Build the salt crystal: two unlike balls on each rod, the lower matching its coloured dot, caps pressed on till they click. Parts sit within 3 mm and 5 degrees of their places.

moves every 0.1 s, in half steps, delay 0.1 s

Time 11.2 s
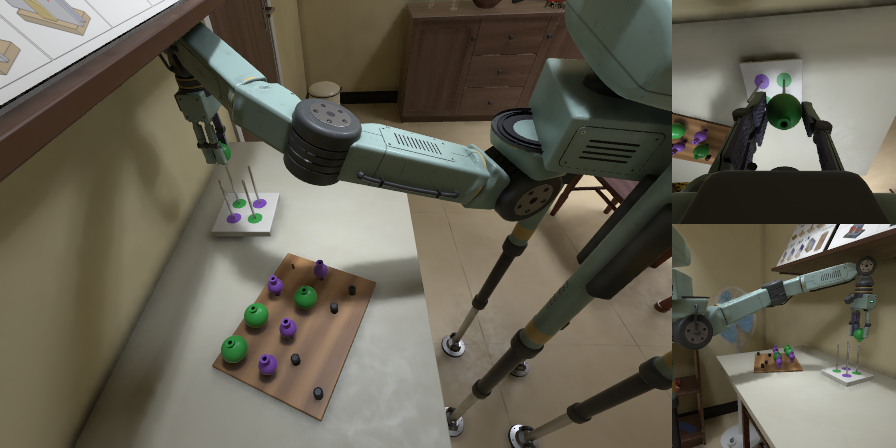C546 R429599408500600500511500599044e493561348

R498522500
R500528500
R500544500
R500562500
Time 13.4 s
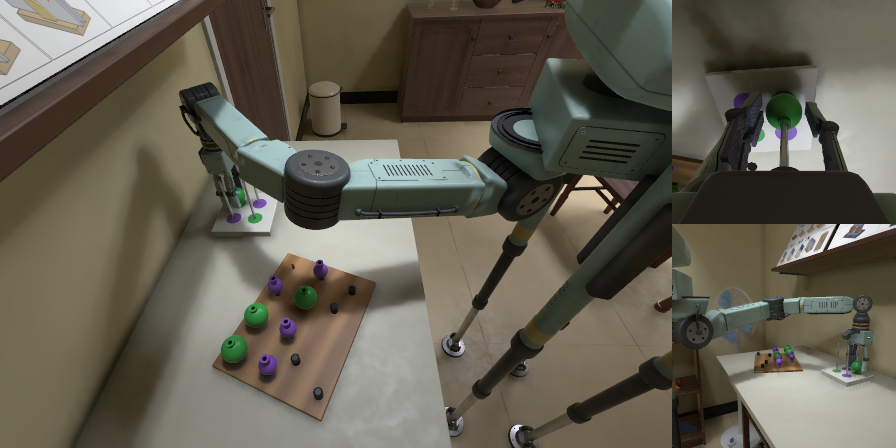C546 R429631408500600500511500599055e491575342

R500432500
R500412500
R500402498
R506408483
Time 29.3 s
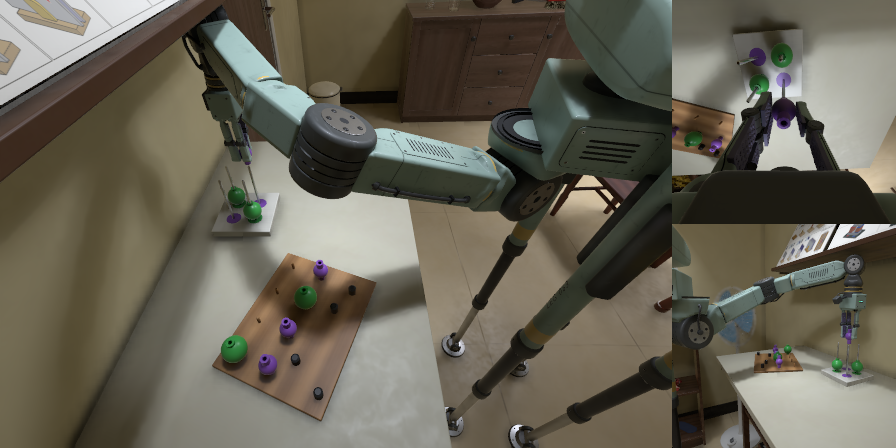C546 R443599407500600500511500599029e497557337

R498514498
R498522498
R500528500
R500546500
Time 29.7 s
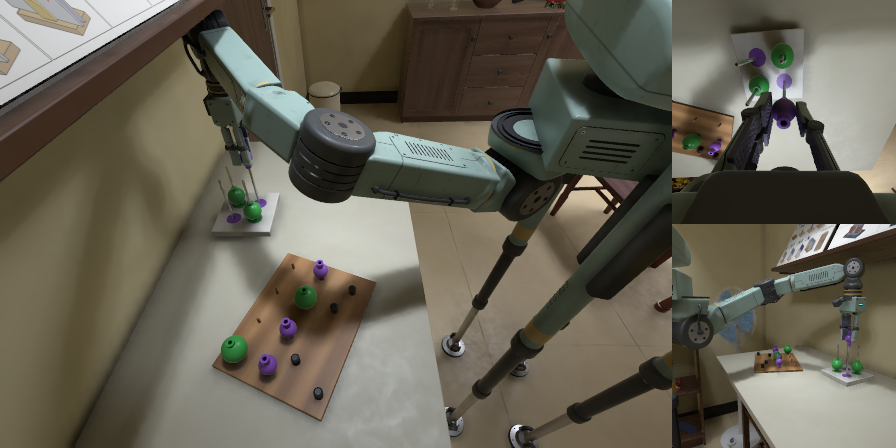C546 R443603407500600500511500599029e497559336

R500564500
R500578500
R498582500e495532485
R500582500
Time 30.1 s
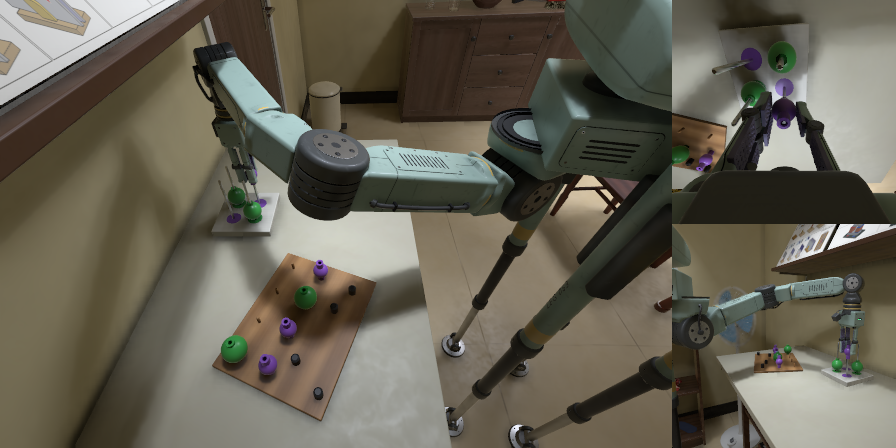C546 R443619407500600500511500599030e495566334

R500576500
R500558500
R500536500
R500514498
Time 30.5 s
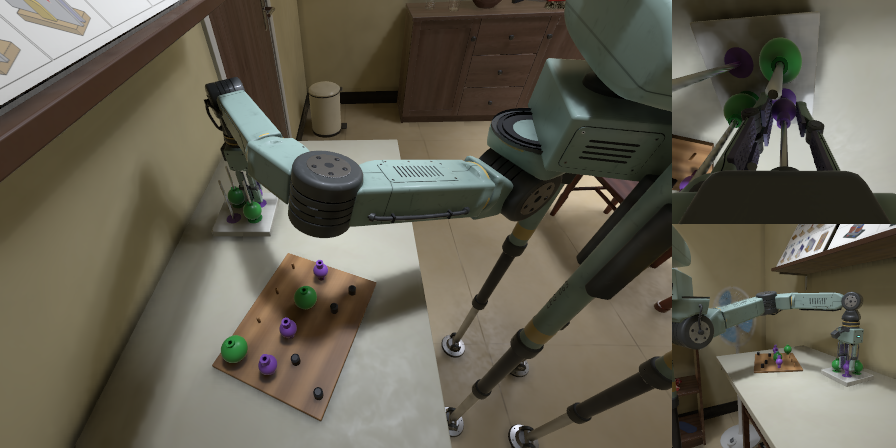C546 R443631407500600500511500599029e494571333

hold
R500500500
hold
R500500500500500500510
R500500500500500500506
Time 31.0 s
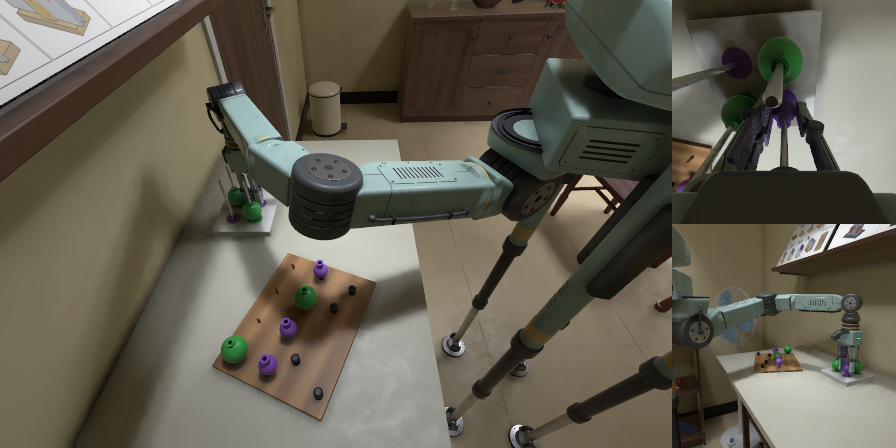C546 R443632407500600500511500599031e494572332

hold
R500500500
R500498500
R500488500
R500472500
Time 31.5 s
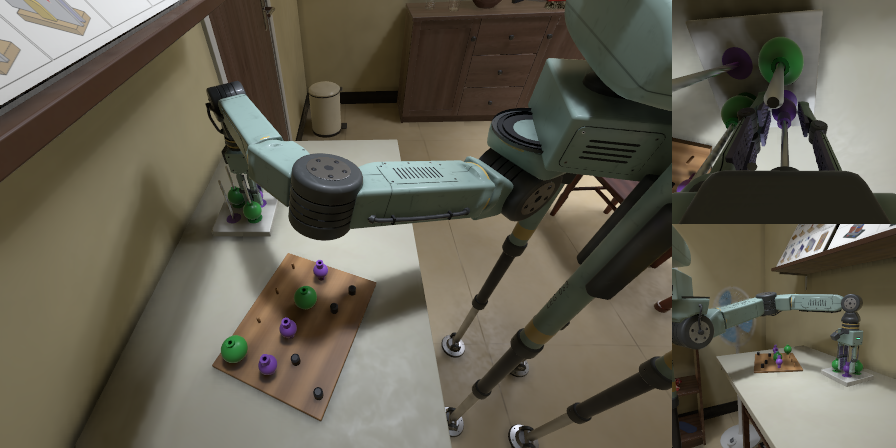C546 R443631407500600500511500599036e494571332

R500446500
R500424500
R500410500
R505410495
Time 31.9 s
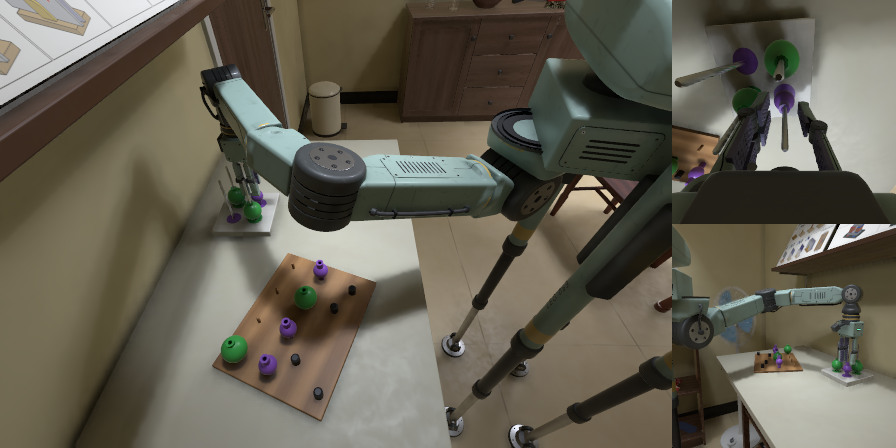C546 R443619407500600500511500599036e496565334

R517422479
R529440459
R545470440
R554494427
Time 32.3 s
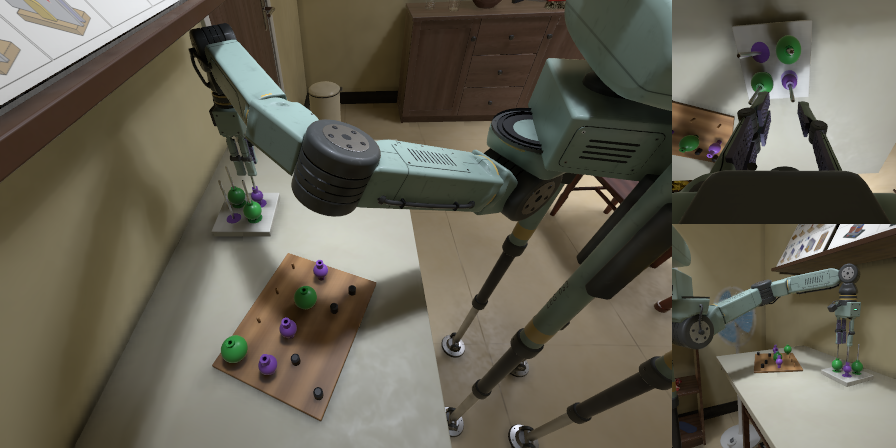C546 R447604401499600500511500599036e501558326

R562514419
R564524415
R565530413e563508413
R565534413
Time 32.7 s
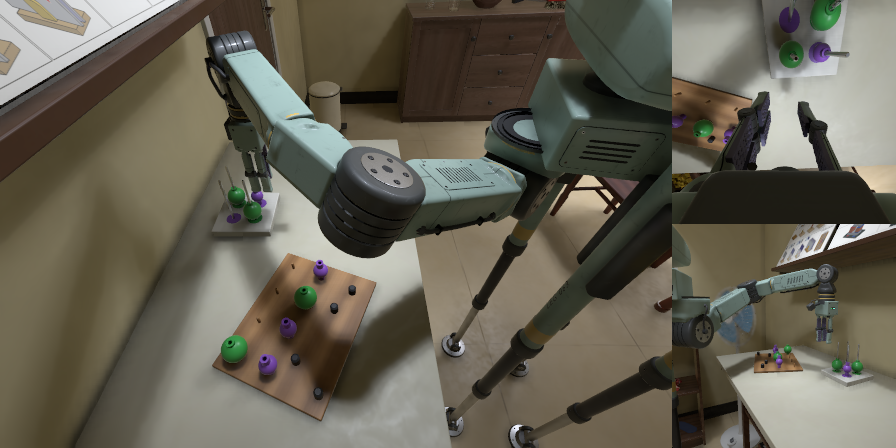C546 R460607384499600500511500599036e513559307

R565536413
R564536415
R565538413
R562538417
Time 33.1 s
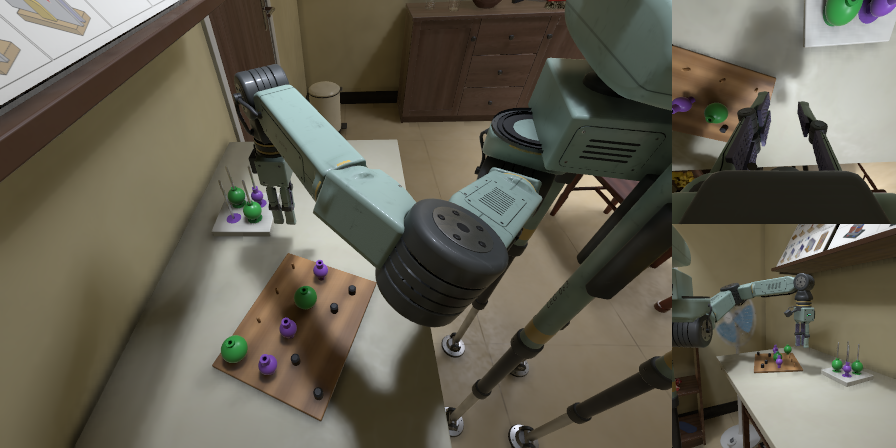C546 R474614365499600500511500599036e529564291

R558540424
R550538437
R534532456
R519520475
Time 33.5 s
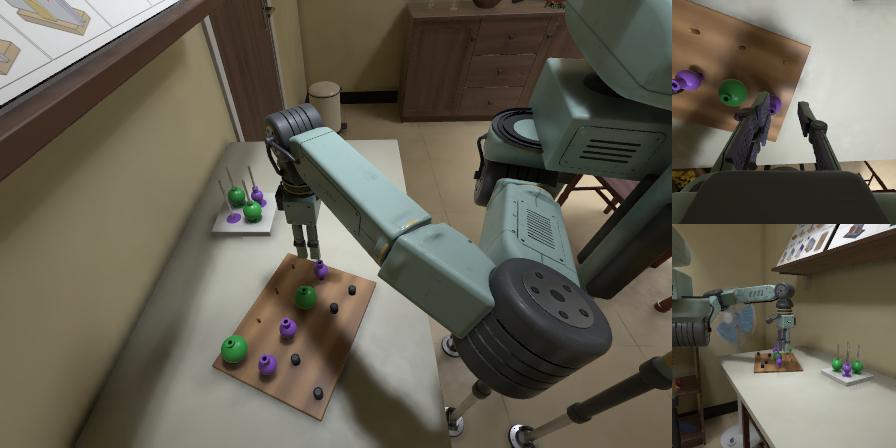C546 R485622350499600500511500599036e544571281

R508510489
hold
hold
R500500500
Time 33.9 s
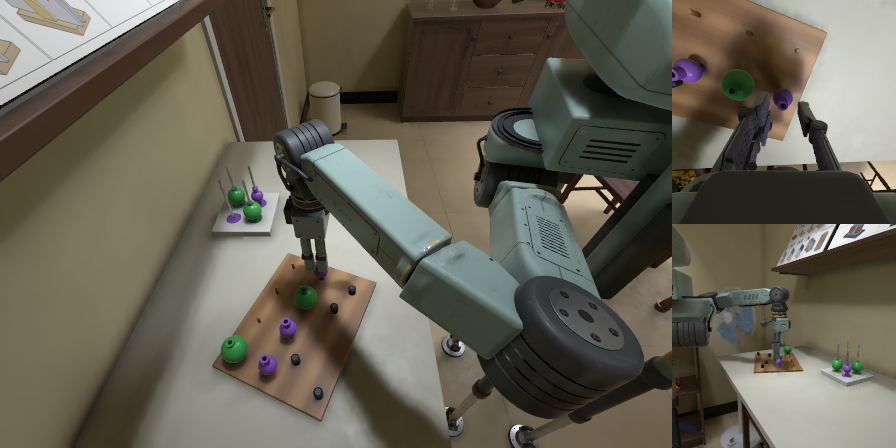C546 R487624348500600500511500599036e546572280

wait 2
R500510500500500500506
R500520498
R500534498
R500544498e500512498
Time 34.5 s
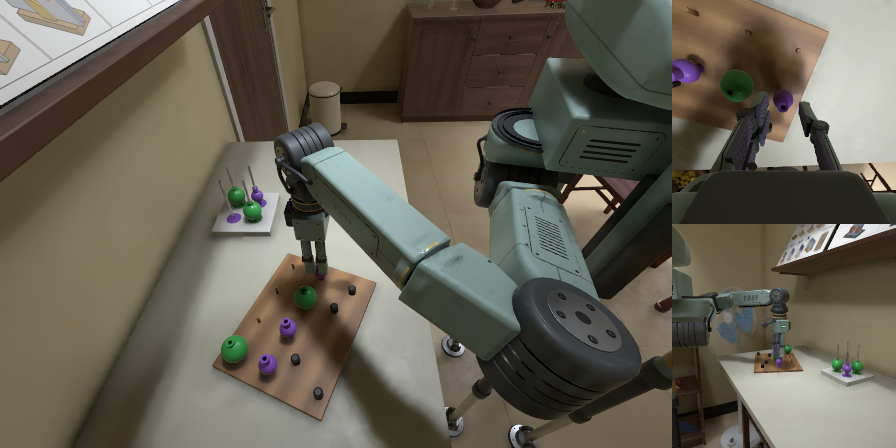C546 R487627348500600500511500599042e546573279

R500540500e500510498
R500528500e500510498
R500514500e500508498
hold
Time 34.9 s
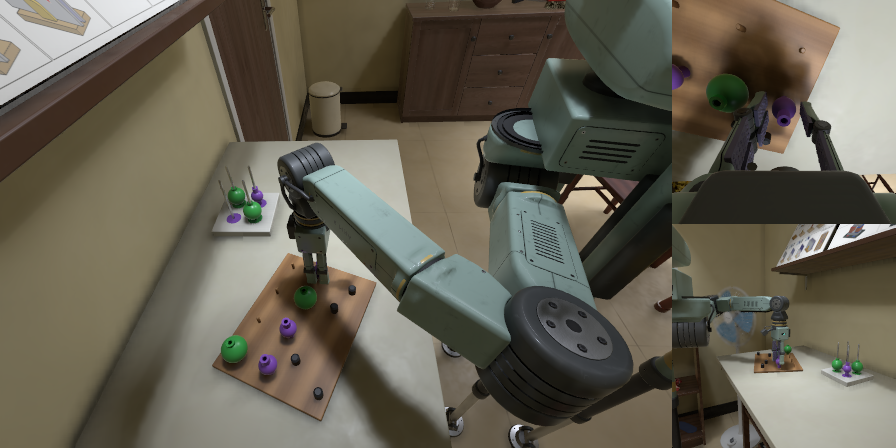C546 R487634348500600500511500599042e546576279

hold
hold
R500500500500500500485
hold
hold
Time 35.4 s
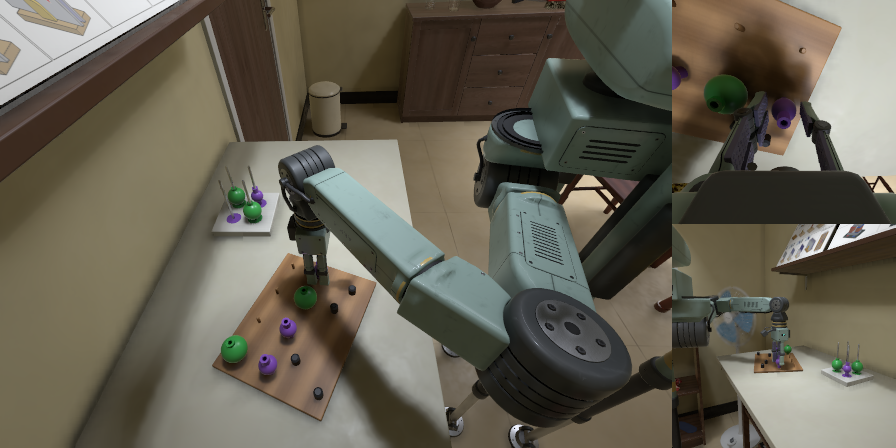C546 R487634348500600500511500599037e546576279

hold
hold
hold
R500494500500500500495
R500482500
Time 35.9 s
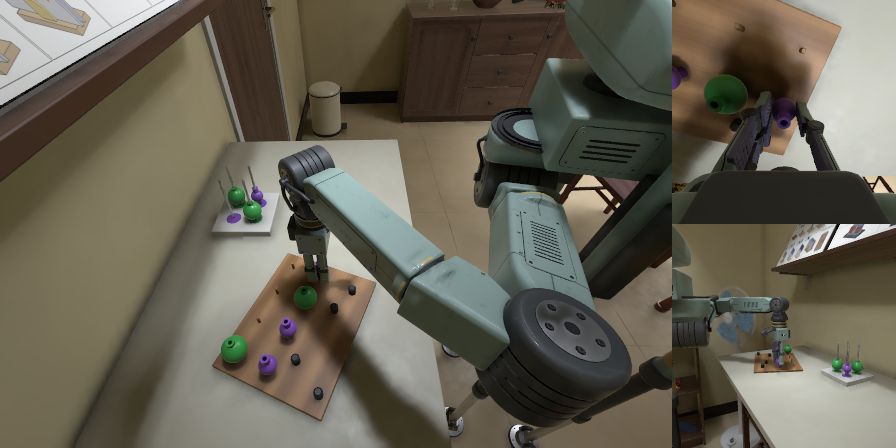C546 R487634348500600500511500599030e546575279

R496464501
R493444505
R478436516
R459444532
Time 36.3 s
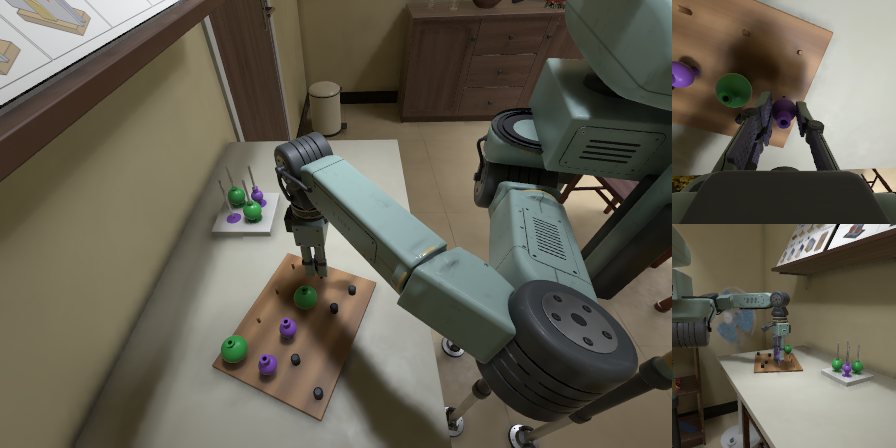C546 R486625348500600500511500599029e544570281

R442452545
R430458555
R424458560
R422456562
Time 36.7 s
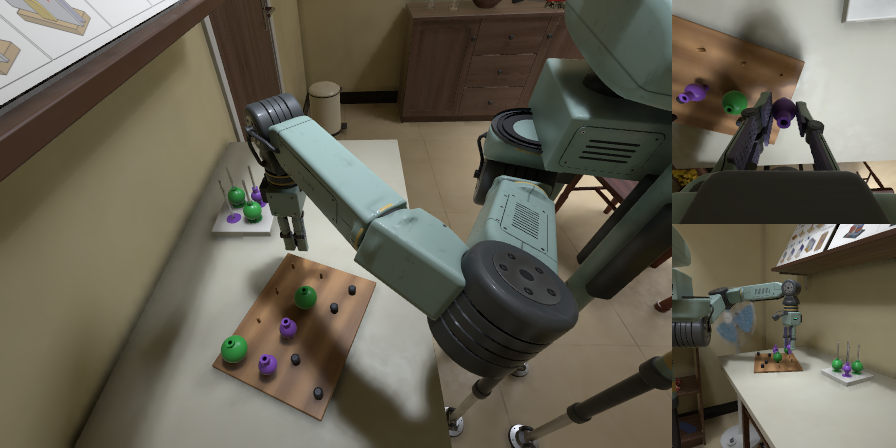C546 R473615358501600500511500599029e528564291

R422456560
R420456561
R422458562
R422460560
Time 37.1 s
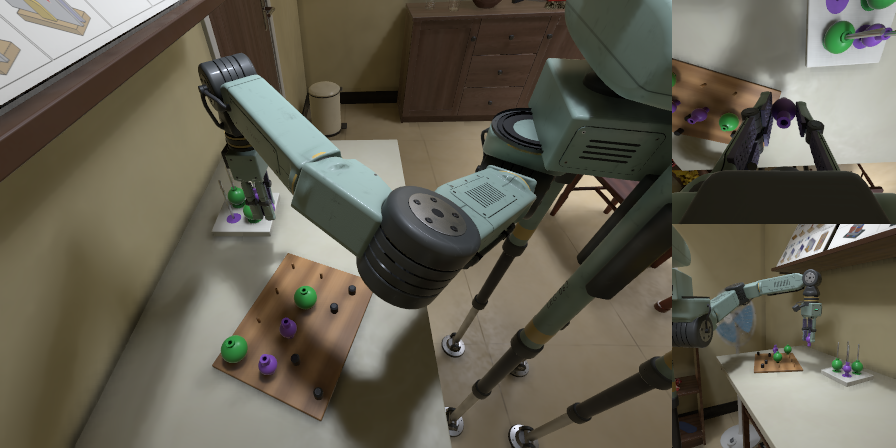C546 R456605372501600500511500599029e513560307

R420466559
R418476563
R420488563
R427498557
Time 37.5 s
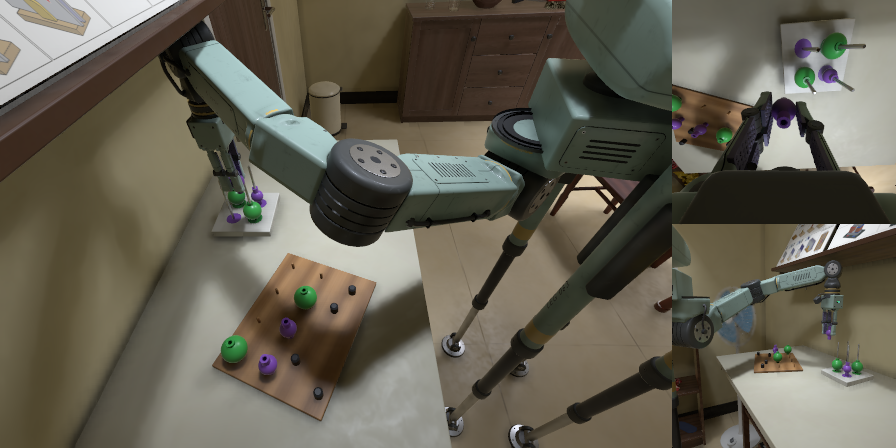C546 R440598385501600500511500599029e501559326

R443504541
R462504527
R479502514
R491502504
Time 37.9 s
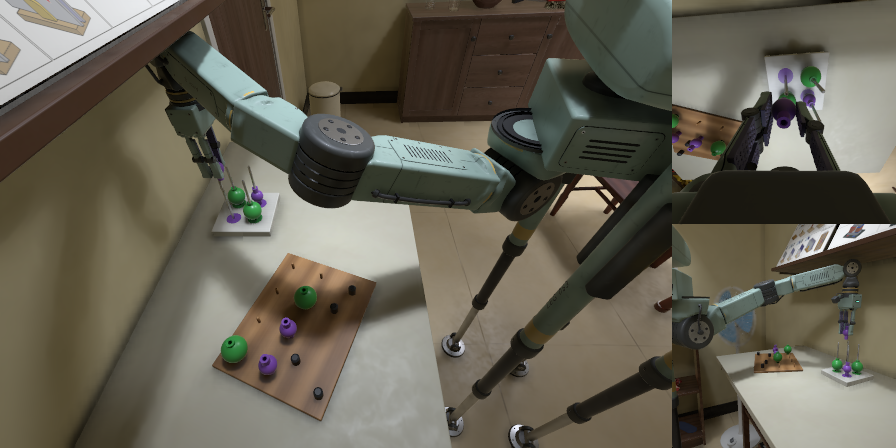C546 R429599393500600500511500599029e496560337

hold
hold
R500500500
hold
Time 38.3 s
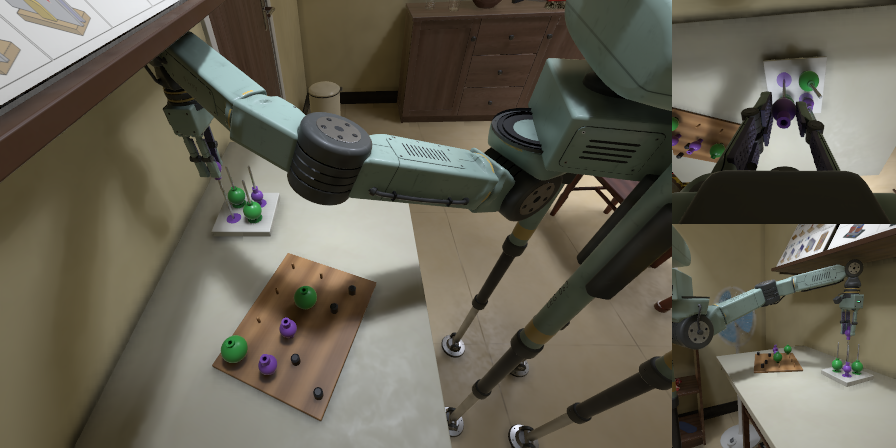C546 R429599394500600500511500599029e496560337

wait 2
R498506500
R498514502
R498524502
R500530500
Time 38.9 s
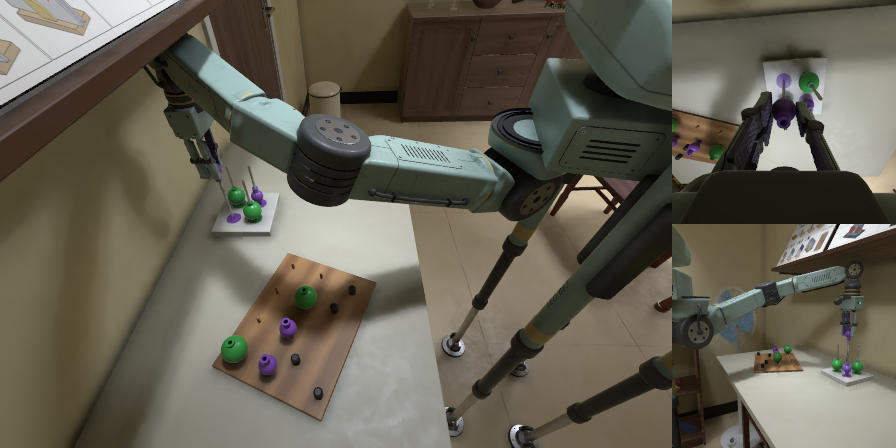C546 R428601394500600500511500599029e496561337

R500546500
R500564500
R500578500
R498588500e495534483
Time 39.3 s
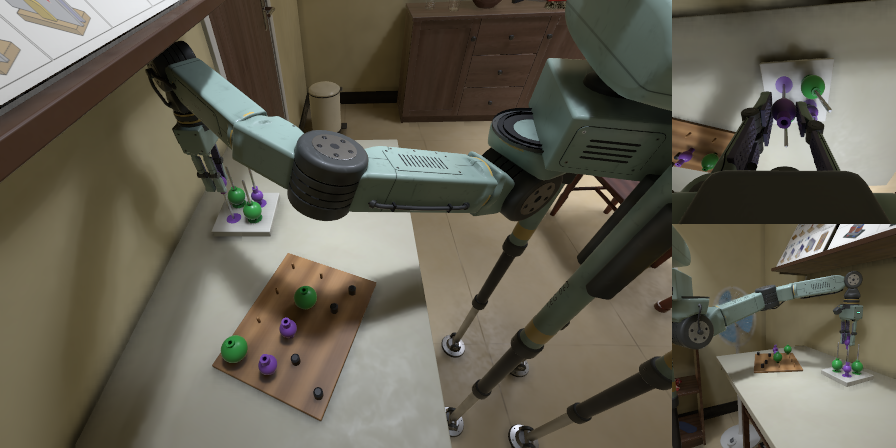C546 R428614394500600500511500599030e495567334

R500584500
R500574500
R500558500
R500536500
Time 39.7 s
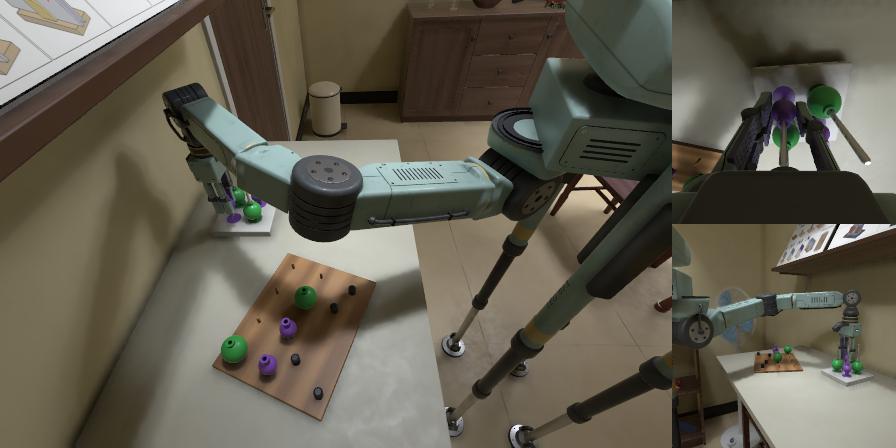C546 R428630394500600500511500599029e494573332

R500514500
R500502500
hold
hold
R500500500500500500510
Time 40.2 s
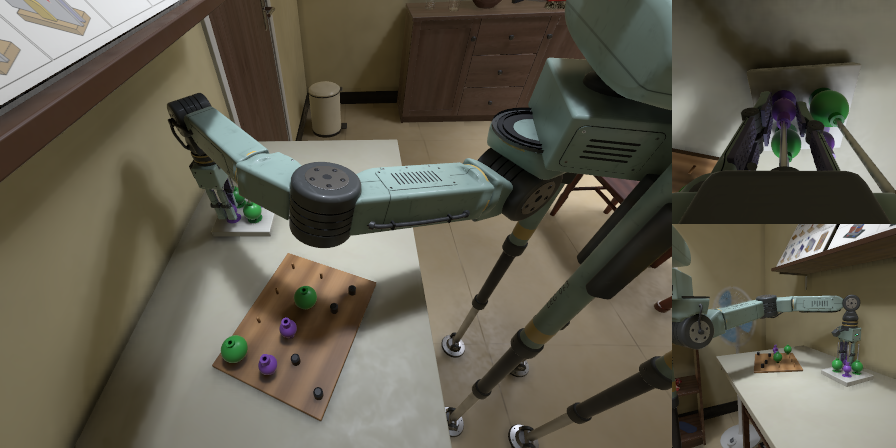C546 R428632394500600500511500599029e494574331

R500500500500500500506
hold
hold
R500494500
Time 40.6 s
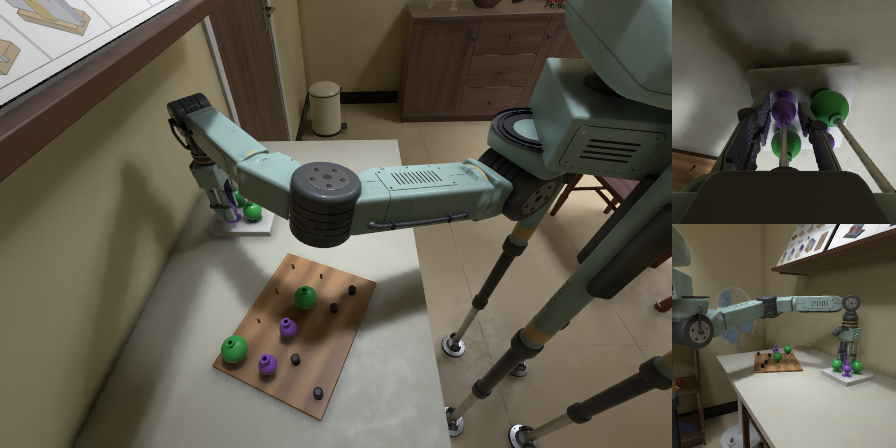C546 R428632394500600500511500599036e494574331

R500482500
R500460500
R500436500
R500418500
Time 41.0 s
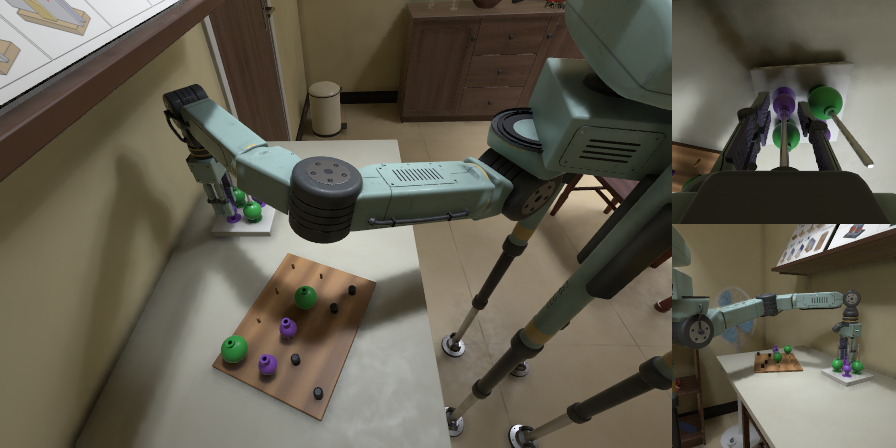C546 R428624394500600500511500599036e494571332

R500406502
R505414495
R514430482
R528454465
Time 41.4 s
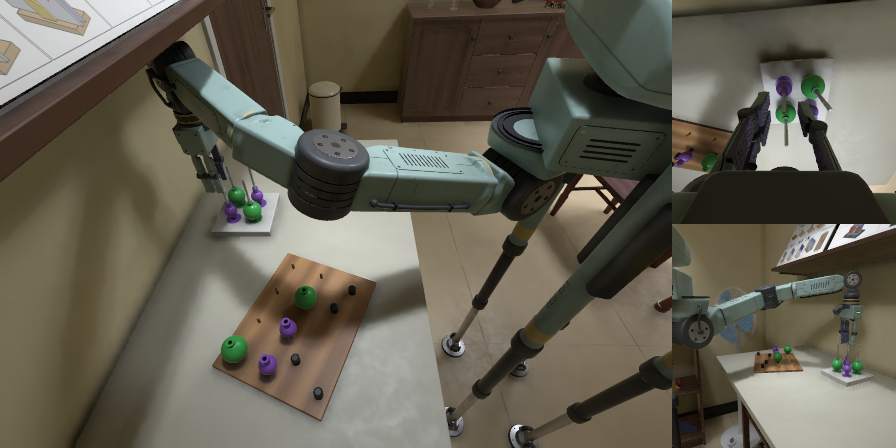C546 R430606392500600500511500599036e496562334

R543480450
R556502434
R565516423
R568524418
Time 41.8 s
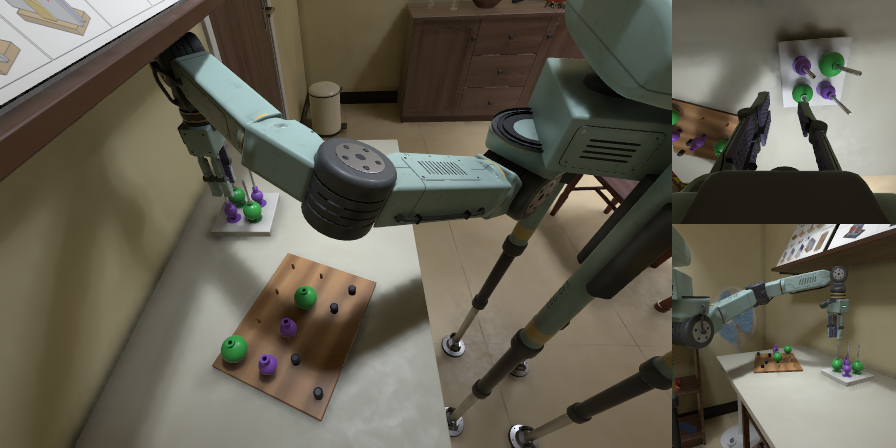C546 R440605379499600500511500599036e505561318

R570528416
R568528418
R570528416e573510421
R570528418e578508428
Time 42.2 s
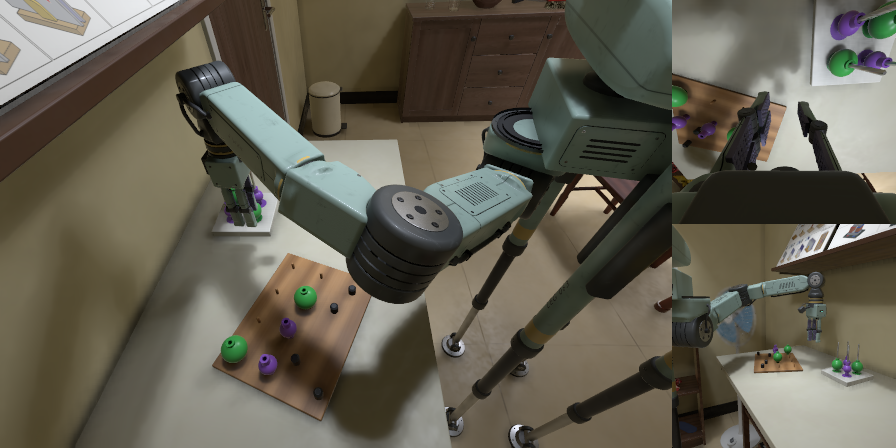C546 R455610362499600500511500599036e519563299

R572528417e582516431
R572530417e585522436
R568532418
R562534425
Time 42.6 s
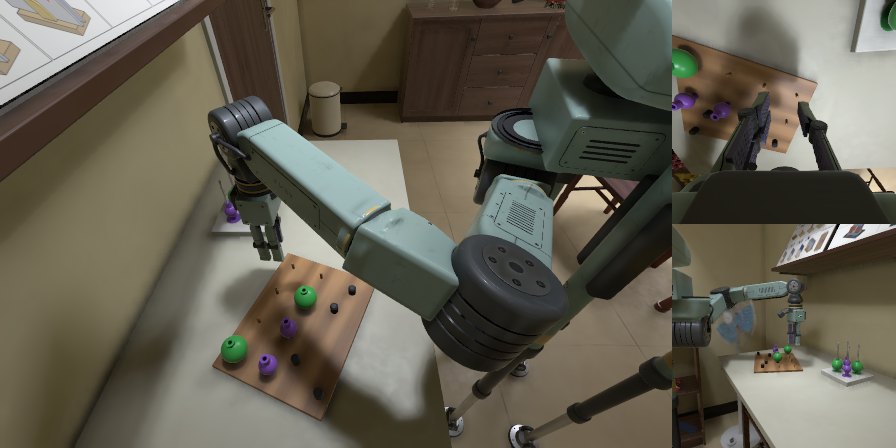C546 R470617344499600500511500599036e538567285

R557536432
R545532448
R529524467
R514514482
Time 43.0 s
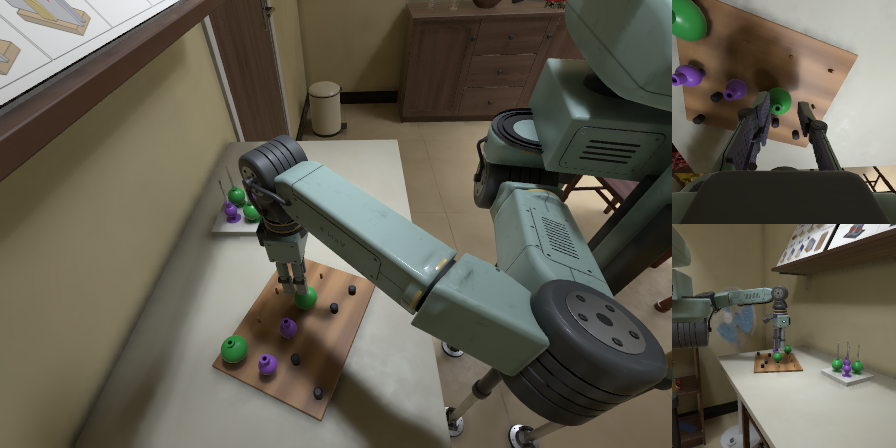C546 R480623333499600500511500599036e551572278

hold
R500502498
hold
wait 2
R500500500500500500519
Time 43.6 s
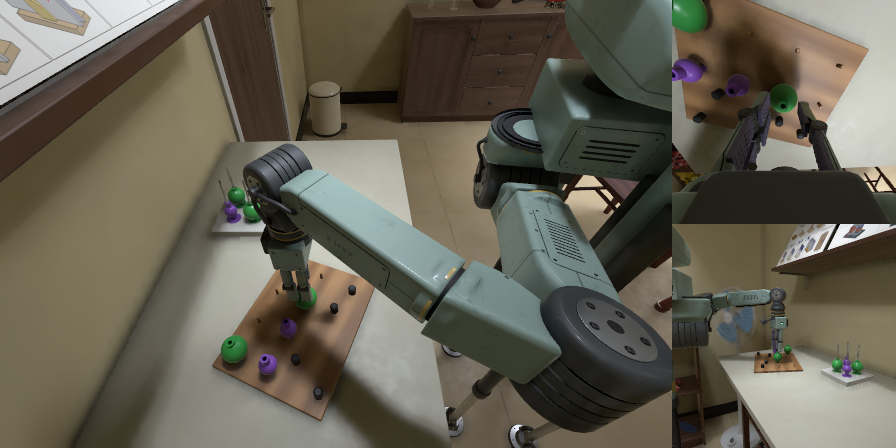C546 R480624332500600500511500599036e552573278

hold
hold
hold
hold
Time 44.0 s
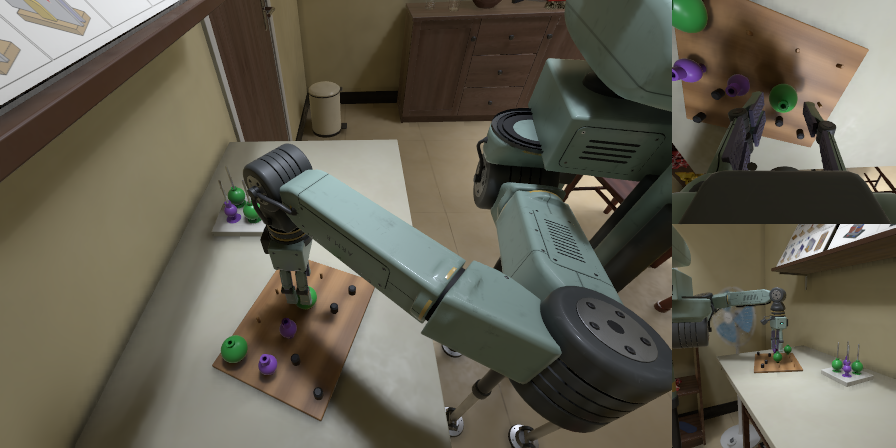C546 R480624332500600500511500599055e552573278

hold
R500506500
R500518500
R500534498
R500550498
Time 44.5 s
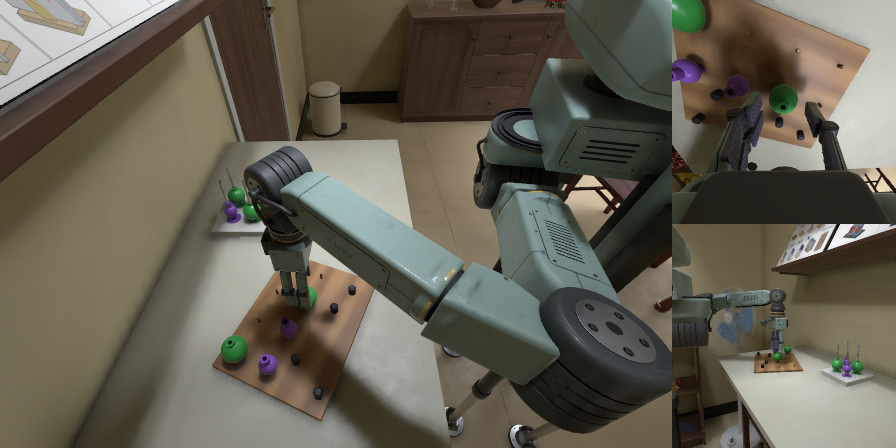C546 R480626332500600500511500599055e552575277

R500550498
R502542500
R502526500
R500510500
